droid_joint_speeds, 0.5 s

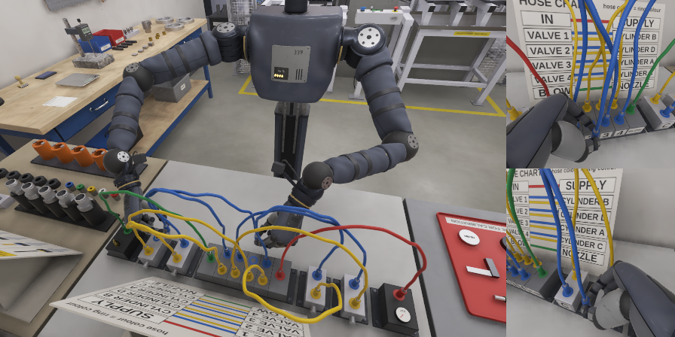R joints 75 54 -96 71 129 -31 0, 642 -266 90, -9 63 -77, 100 6 -7, 1, tips 14 35 124, 16 58 125, 7 45 63, -10 43 56, -22 42 51. L joints 48 26 -57 91 39 -52 75, 622 5 100, 2 -63 -78, -99 -10 6, 2, tips 13 -35 124, 16 -57 125, 7 -45 62, -10 -43 56, -22 -42 51. Torso joints 763. Base. Camera 940 94 674, -69 -20 -70, -24 97 -4

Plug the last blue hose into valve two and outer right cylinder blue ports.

[-0.01, -0.01, 0.00, -0.01, 0.01, 0.00, -0.01, 1.00, 0.000, 0.000, 0.000, 0.000, 0.000, 0.000, 0.000, 0.000, 0.000, 0.000, 0.000, 0.000, 0.000, 0.000, 0.000, -0.13, -0.16, 0.04, 0.16, -0.72, -0.45, 0.73, 1.00, 0.000, -0.004, -0.002, 0.001, 0.004, -0.002, 0.000, 0.000, 0.000, 0.000, 0.000, 0.000, 0.000, 0.000, 0.000, 0.004, 0.000, 0.000, 0.000]
